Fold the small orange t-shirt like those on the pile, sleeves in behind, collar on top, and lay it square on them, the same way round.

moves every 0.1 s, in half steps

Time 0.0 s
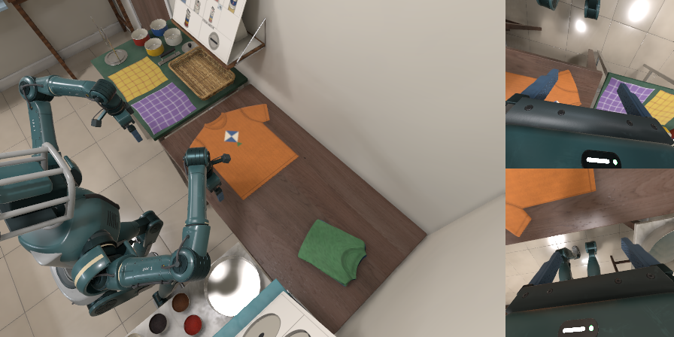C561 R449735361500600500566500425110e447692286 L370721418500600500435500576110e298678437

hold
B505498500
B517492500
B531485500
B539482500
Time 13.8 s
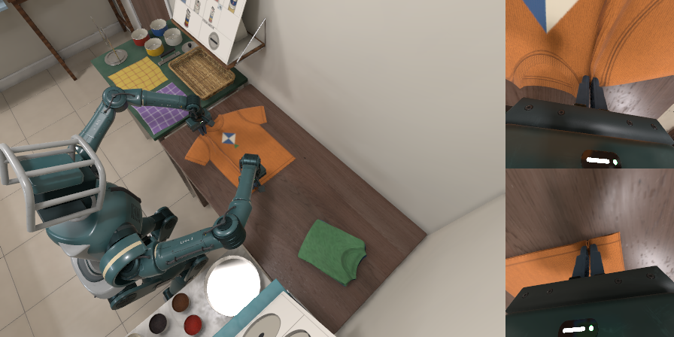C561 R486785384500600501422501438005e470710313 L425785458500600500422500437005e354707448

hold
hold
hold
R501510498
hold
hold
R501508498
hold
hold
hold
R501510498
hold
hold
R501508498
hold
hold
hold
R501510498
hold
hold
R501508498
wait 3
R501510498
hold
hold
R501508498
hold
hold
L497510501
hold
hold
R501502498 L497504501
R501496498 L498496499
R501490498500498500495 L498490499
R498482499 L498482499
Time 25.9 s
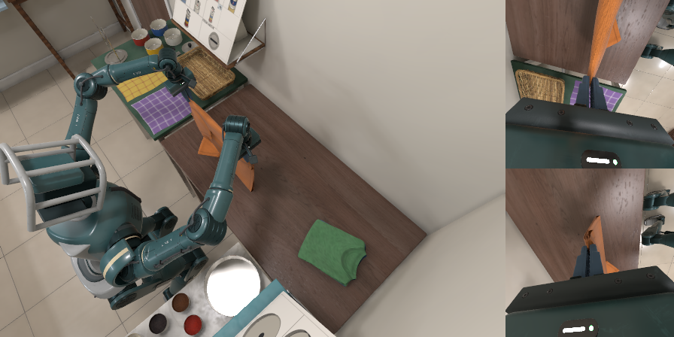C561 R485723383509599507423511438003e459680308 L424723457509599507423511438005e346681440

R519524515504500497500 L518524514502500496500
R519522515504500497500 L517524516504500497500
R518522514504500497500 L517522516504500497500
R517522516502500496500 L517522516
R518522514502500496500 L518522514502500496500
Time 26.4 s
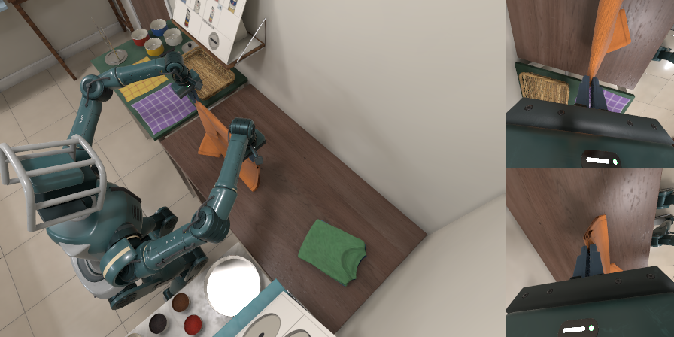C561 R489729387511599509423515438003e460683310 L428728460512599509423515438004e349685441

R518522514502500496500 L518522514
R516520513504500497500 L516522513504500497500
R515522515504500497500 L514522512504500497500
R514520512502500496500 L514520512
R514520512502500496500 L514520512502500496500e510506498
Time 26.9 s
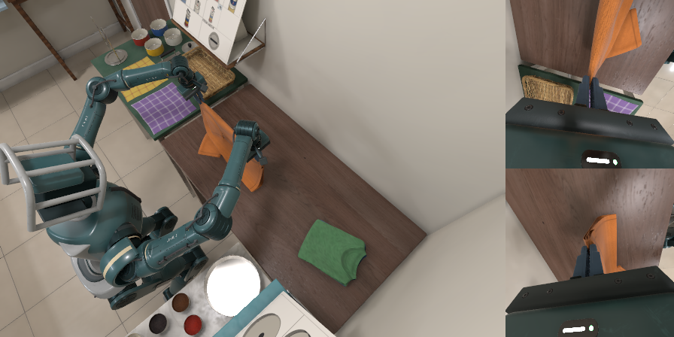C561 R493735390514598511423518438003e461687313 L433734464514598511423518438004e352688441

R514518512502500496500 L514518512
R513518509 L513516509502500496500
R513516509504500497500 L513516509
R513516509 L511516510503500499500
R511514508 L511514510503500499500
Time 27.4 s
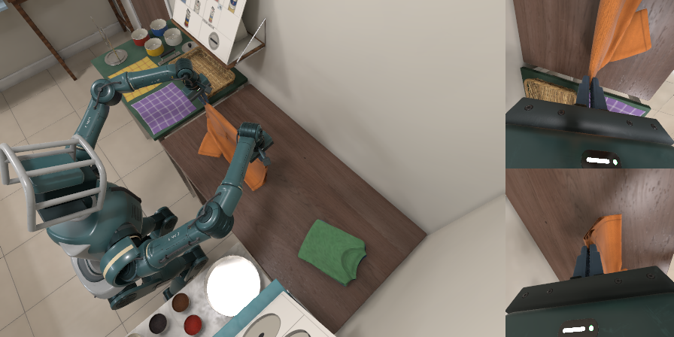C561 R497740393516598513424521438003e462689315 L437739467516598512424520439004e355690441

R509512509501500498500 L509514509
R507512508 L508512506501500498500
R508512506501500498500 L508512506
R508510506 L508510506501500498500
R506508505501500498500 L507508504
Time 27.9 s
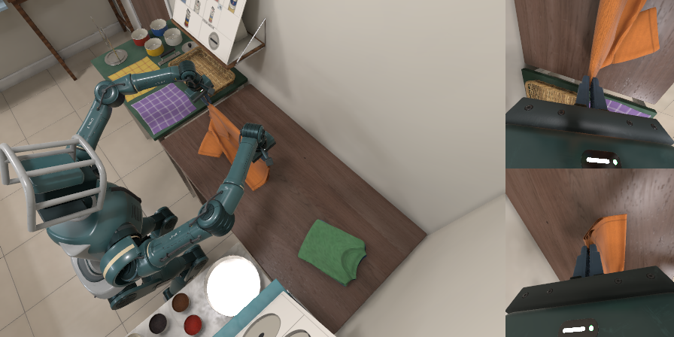C561 R499743395517598514424522439003e462692318 L439743469517598513424521439004e357693441

R504504502 L504504502501500498500
R503502499501500498500e498494499
hold
hold
hold
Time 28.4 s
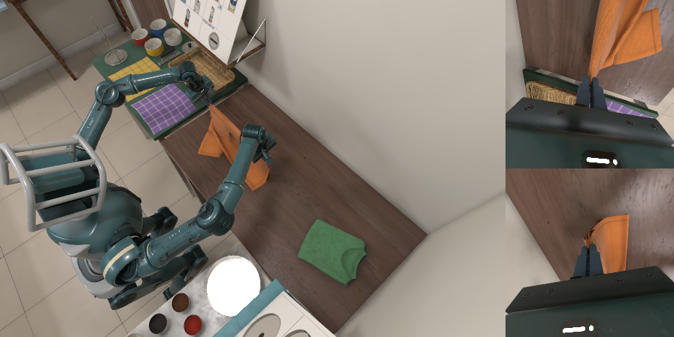C561 R500744395518597514424523439003e462691318 L439743469518597514424523439004e357693441

hold
R500498500
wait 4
R501498503501500498500 L503498504
R504496505504500497500 L504494505504500497500
R508492506504500497500 L506492505505498496500
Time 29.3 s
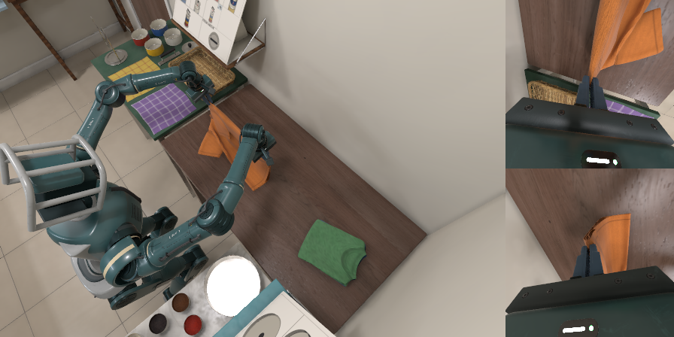C561 R501743396519597515425524439003e462691318 L440743469519597515424524439004e357693441

R510490507505500496500 L507492508505498496500
R509492509505500496500 L511492510505500496500
R511492510505500494500 L512492511505500494500
R512490511505500494500 L514490512505500494500
R514490512506500492500 L514490512505500494500
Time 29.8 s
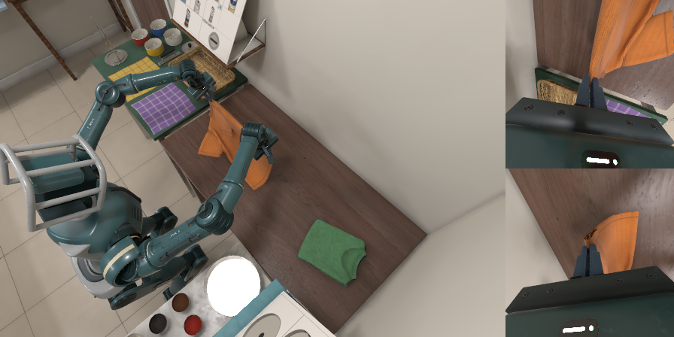C561 R504741399524595520426531440003e462691318 L443740472524595519426531440004e358693441

R516492513506500492500 L514492512505500494500
R516494513506500492500 L515494515506500492500
R515494515506500492500 L515494515506500492500
R516494513506502492500 L516494513506500492500
R514496512506502492500 L514496512508500493500
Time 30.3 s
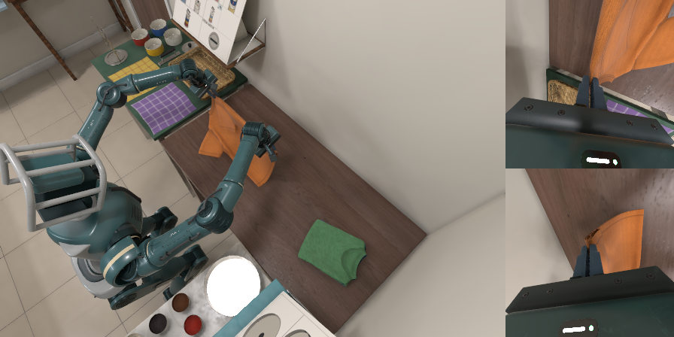C561 R508739402530592525428539443003e462691319 L447738476530592524428539442004e359693440

R514496512505500494500 L514496512505500494500
R512496511505500494500 L512496511505500494500
R513498509505500494500 L513498509505500494500
R510498507503500495500 L510498507505500496500
R509500505502500496500 L508500506502500496500
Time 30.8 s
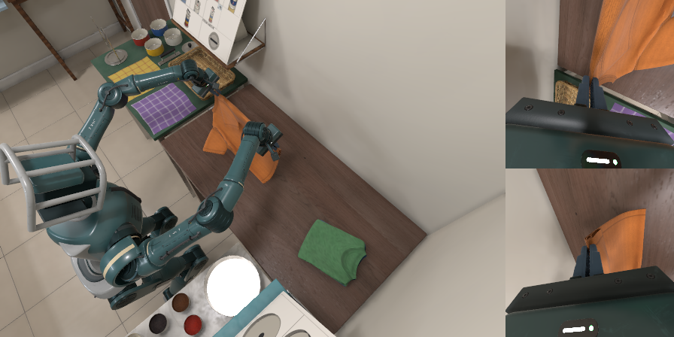C561 R511738405535589528430545444003e461691320 L451738478535589528430545444004e360694440

R505500503
hold
L500498500
hold
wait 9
R498504499 L498504499
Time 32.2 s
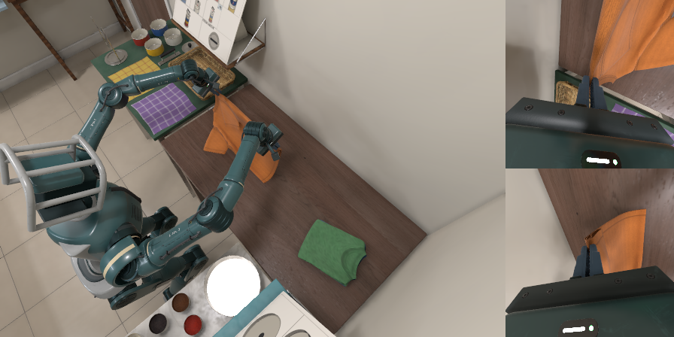C561 R511738405535589528430545444003e461692320 L451738478535589528431545444004e360694440

R496508498 L495508497
R496512495 L493510496
R492512494 L494510495
R490514493 L492514494
R491516491 L490514493
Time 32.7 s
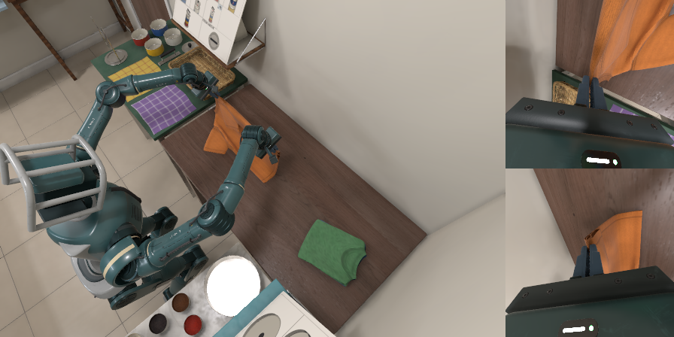C561 R509742403535589528431545444003e462692318 L449741477535589528431545444004e357694442

R489516490 L489514492
R488514489501500498500 L488514489
R486512488 L486514488501500498500
R486512488501500498500 L486514488
R484514487 L484514487503500499500e480486503
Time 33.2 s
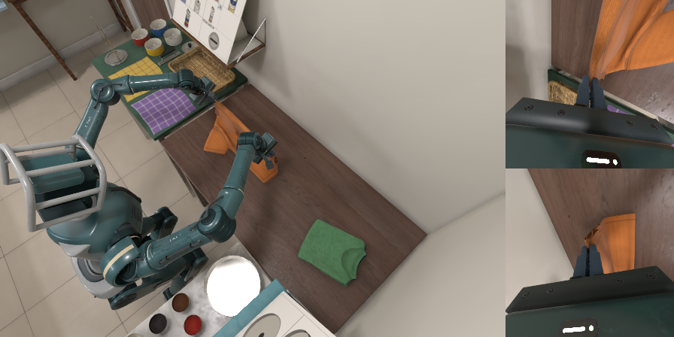C561 R506745401536589529431546444003e464691313 L446745474536589529431546444004e352693444

R483516484501500498500 L483514484
R483516484 L482514486501500498500
R482516486503500499500e499490481 L481516488
R484516487 L484518487501500498500
R484516487502500496500 L485516485504500497500
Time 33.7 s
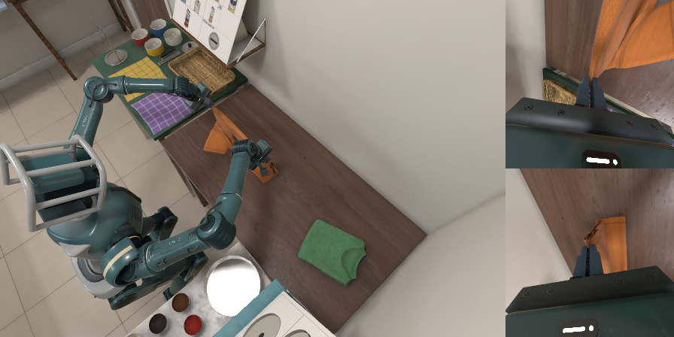C561 R501750397537588530432548445003e464689308 L441749470538588530432548445004e347691445

R484518487502500496500 L485516485
R484518487e508508480 L483518489501500498500
R485518485501500498500e510514481 L486518488501500498500
R486518488502500496500e509512482 L486516488501500498500e482506509
R488516489 L486516488501500498500e483512511
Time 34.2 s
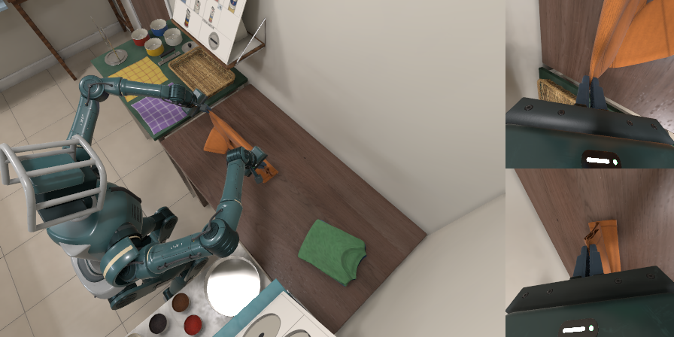C561 R497755393540586532433551446003e466691303 L437754467539586532433551446004e342690447

R487514491501500498500 L487516491501500498500e485512510
R489514490501500498500 L489516490501500498500
R491514491 L491514491501500498500
R490512493503500499500 L490512493503500499500
R492512494 L491510495503500499500
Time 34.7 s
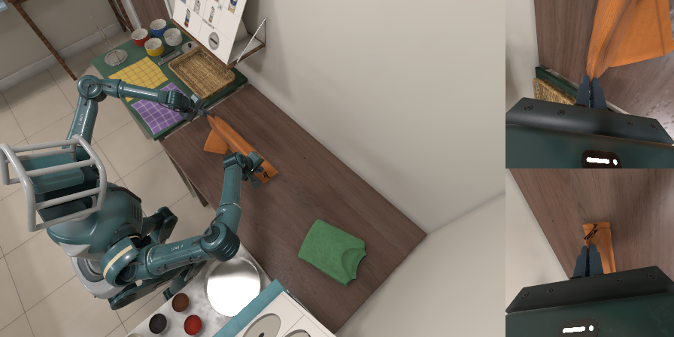C561 R494758391540585533434552446003e466691300 L434758465540585533433552447004e339692449

R494508495501500498500 L494508495
R496508495501500498500 L496508495
hold
L498502499501500498500
R500500500
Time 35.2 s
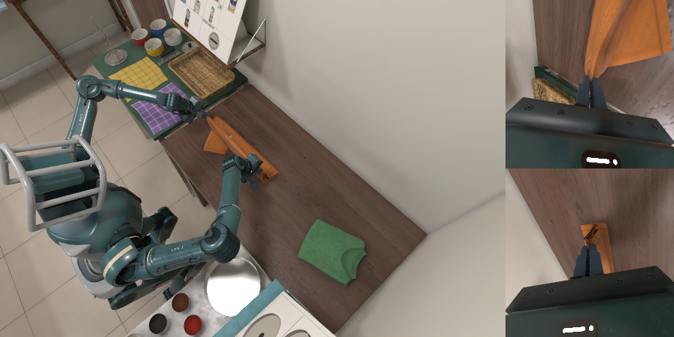C561 R494760390541585534434553447003e466692299 L433759464541585534434553447004e338692449

hold
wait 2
R496502498 L496502498
R496506495501500498500e505510494 L494506495
R494508495e507516490 L492510494501500498500
R492510494502502496500e507516490 L492510494e489512508
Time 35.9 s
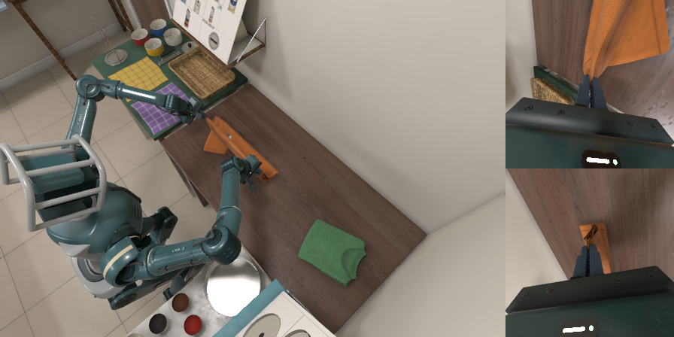C561 R493760390541584534434554447003e467693298 L432760463542584534434554447004e337692449

R491512491 L490512493501500498500e488518510
R489512492502500496500 L489512492e488516510
R488514489 L488514489504500497500
R488514489504500497500 L488516489
R488518489 L488518489502500496500
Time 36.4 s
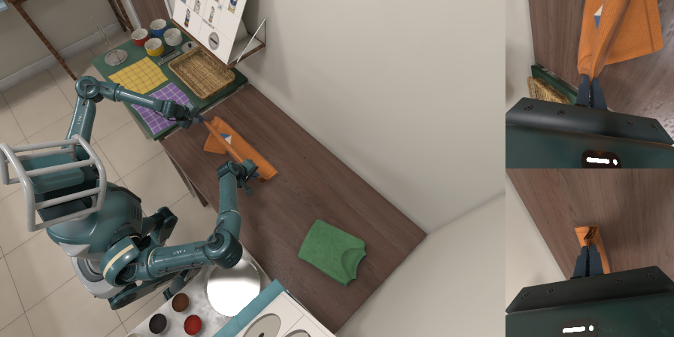C561 R489764387544583535436556448003e468695296 L429764461543583535435556448004e334696451

R486518488502500496500 L485516490502498496500
R484518487502500496500 L483518489
R484518487502500496500e506518489 L484518487502500496500e486518509
R486520488502500496500e509528487 L487520486e483528511
R486520488502500496500 L486520488504500497500e488526510
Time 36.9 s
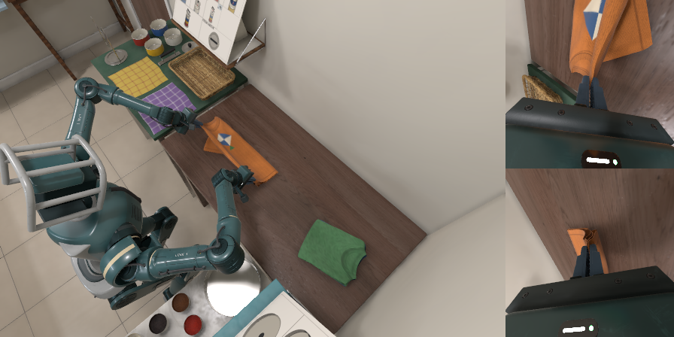C561 R486769384546581537437559449003e469699293 L425768458546581537437559449004e330700453

R486520488505502496500 L484518487504500497500e490516506
R487518486505502496500 L484520487505500496500e488510505
R487520486503500495500 L484520487505500496500
R486520488503500495500 L486520488503500495500
R486520488 L485520490502500496500
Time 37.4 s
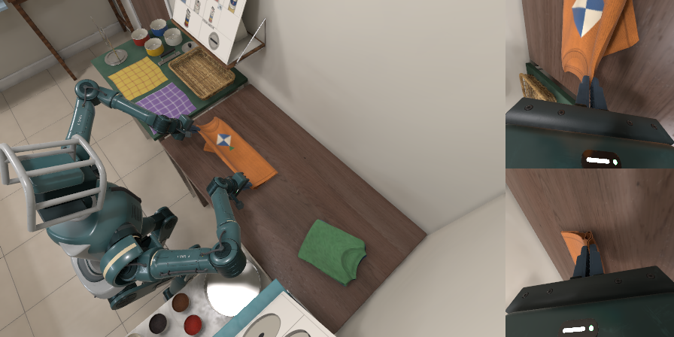C561 R482774381550578539440563451003e470702292 L421774454549578540440563451004e327703455

R486518488504500497500 L485520490504500497500
R488518489505500496500 L488518489504500497500
R489516490503500495500 L489516490502500496500
R489516492502500496500 L489516492502500496500
R489514492502500496500 L490514493502500496500
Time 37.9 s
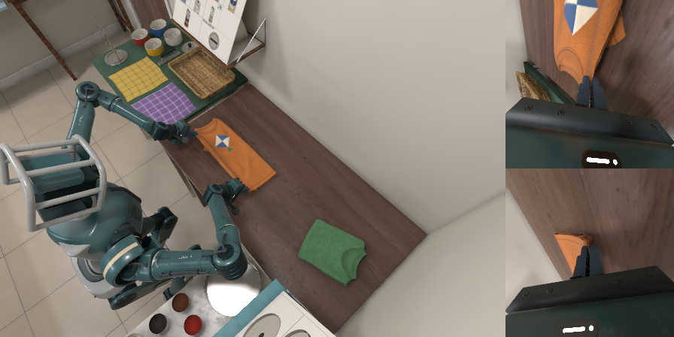C561 R478779378552575541442566453003e471706291 L418778452551576541441566452004e325707456

R492514494 L491514491504500497500
R494512495502500496500 L492512494
R494512495 L494510495501500498500
R496508495 L496508495501500498500
R497504496 L496506498
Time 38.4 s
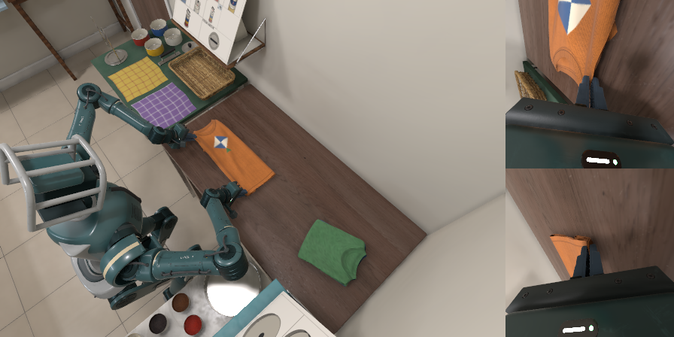C561 R476782376554573542443568454003e472708291 L416781450553573543443568454004e325709456

hold
hold
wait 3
L498500499
R498500499503500499500 L496500495
R496500498 L492500494
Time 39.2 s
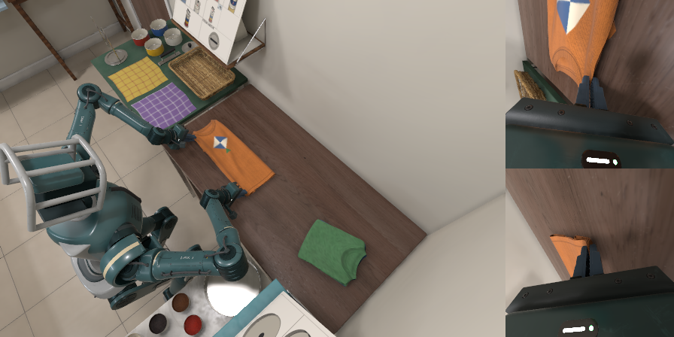C561 R476782376554573543443569455003e472708290 L415782449553573543443568454004e325710456

R496502495 L492500494
R496502495 L492502494
R496502495500498500500 L492502494
L493500496e493512501
R498500499 L495500497e489516503
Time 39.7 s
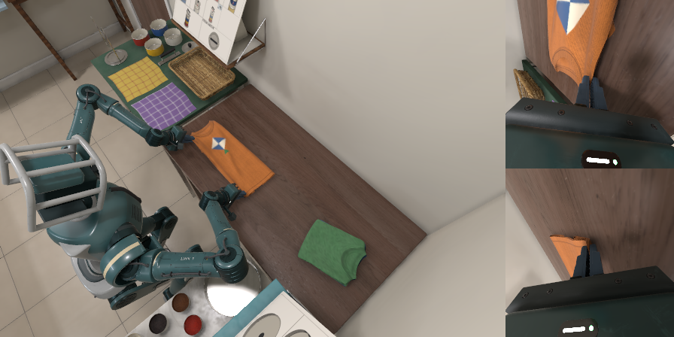C561 R475783375553573543443569454003e472709289 L413782448553573543443568454004e323711456

R498500499e501508498
Re502508496 L498500499
hold
hold
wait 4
R502496501500500500515 L502496501500500500514
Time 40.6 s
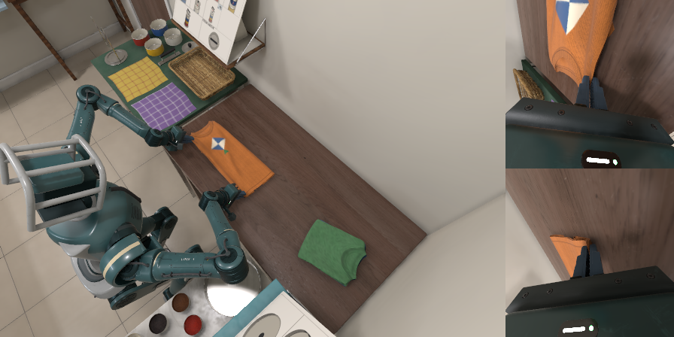C561 R475783375553573543443569454003e472710289 L413782448553573543443568454004e322712457

R504492505 L504494505
R504492505 L504492505
R503494504 L504494502
R496496498 L497496496
R490498493500500500504 L491498491500500500503
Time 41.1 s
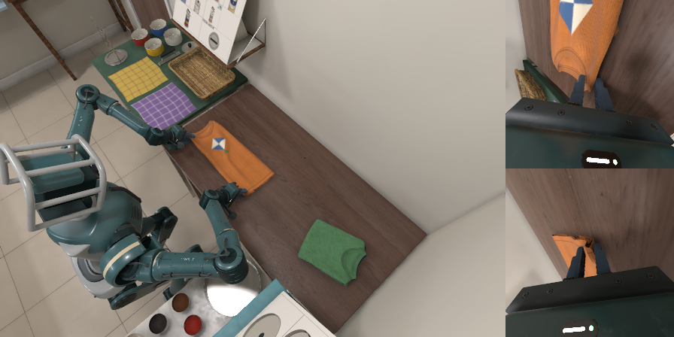C561 R475781376553573543443569454018e472709289 L413781448553573543443568454018e322711457

R485498485 L484496487
R482496482500500500506 L482494484500500500507
R479490480 L479490480
R477486479500500500506 L477486479500500500505
R476478481 L478480482
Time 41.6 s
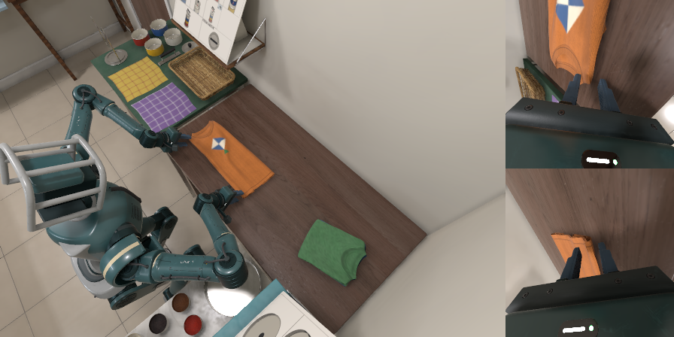C561 R470779371553573543443569454034e472709285 L408778443553573543443568454034e318711457

R482474484500500500506 L482474484500500500506
R488470489 L488468489
R490470493 L493470492
R495480497 L496482495
hold
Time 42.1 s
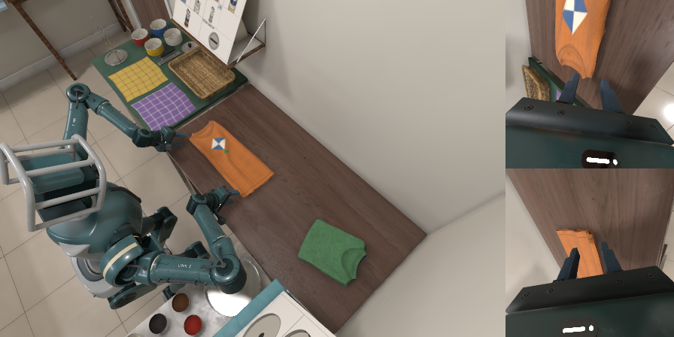C561 R467772368553573544444569454040e471706282 L405772441553573543443568454040e315709456

hold
hold
hold
B509499500
B524496500
B539494500
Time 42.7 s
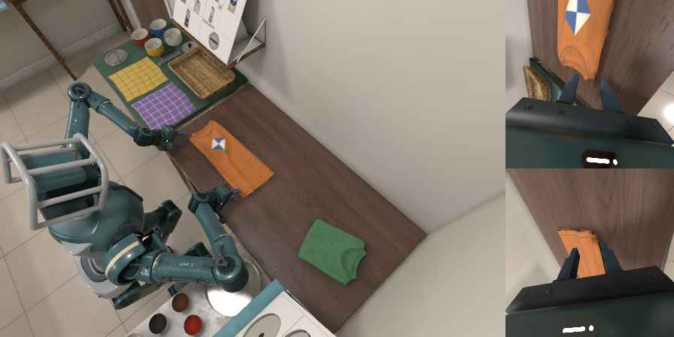C561 R470772370553572544444569454040e474706284 L408771443553573543443568454040e318709458

B546492500
B545493500
B535495500
B518497500
hold
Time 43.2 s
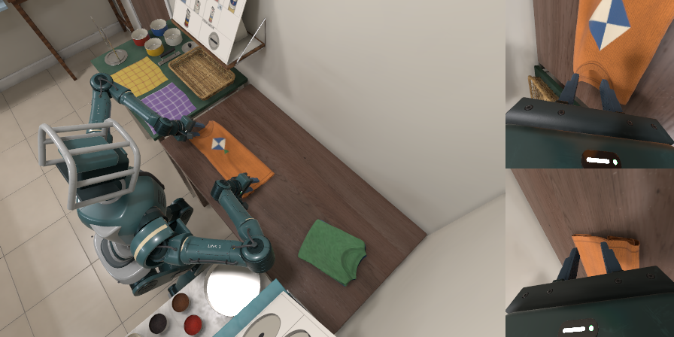C561 R488773382553573543443568454040e491706295 L426772454553574542443568454040e335709469

hold
hold
hold
hold
R499498502499504502510 L501498498498496499510
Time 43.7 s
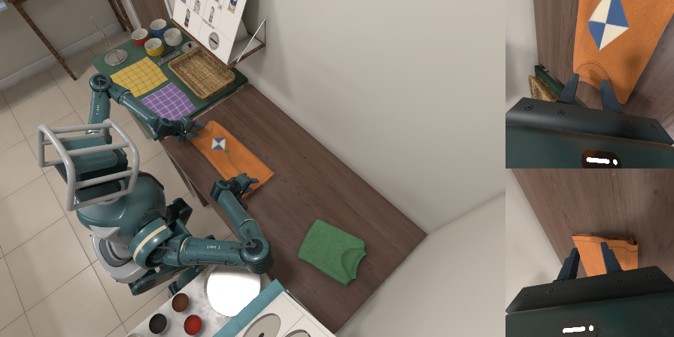C561 R487772381553573543443569454040e491706294 L425771453553573543443568454040e335709468

R499498506500508504500 L502498496496492500500
R498496508499512506500 L504496493493488501500
R497496510498514508500 L505496491491486500500
R496494512500516509500 L505496491492484498500
R496496512500518509500 L504496493492482498500
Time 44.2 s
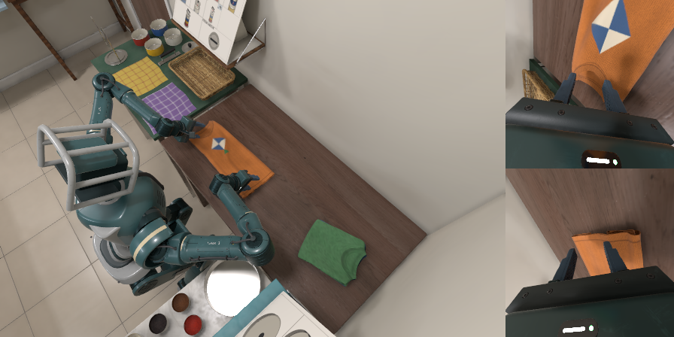C561 R486771383553576537435565461050e491704300 L426771451549576544449565444050e339708469

R495496513499520511500 L503494490489480499500
R496494516498520512500 L505494487487480500500
R493494517498522512500 L506494485487478500500
R493494517500524513500 L507494486488476498500
R494496520499524515500 L507494486488476498500
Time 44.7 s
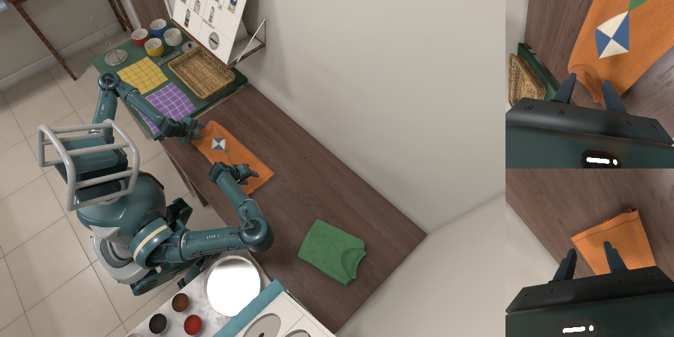C561 R485770387550583526421556475050e491703309 L427769448540580544463558428050e346706468

R493494521499526515500 L508494484487476500500
R492494523499526515500 L508496481485474499500e531488493
R492496523497526514500e492492541 L508496481485472499500
R491496525499528515500e490494545 L508496480485472499500
R490496528499530515500 L508498480483472498500
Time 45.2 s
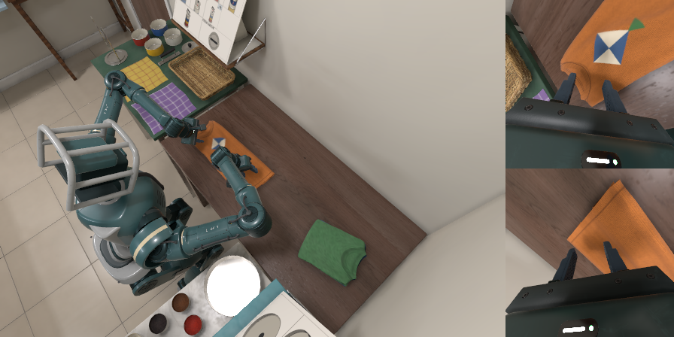C561 R483768394543590513410543495050e489701320 L429768443530586541483547414050e355704466

R491498527498530517500 L511498479483472498500
R490498528498530517500 L512498477483470498500
R489498530498530517500 L510500476483470498500
R488500532499528515500 L510500476483470498500
R489502533499526515500 L510500476485474499500
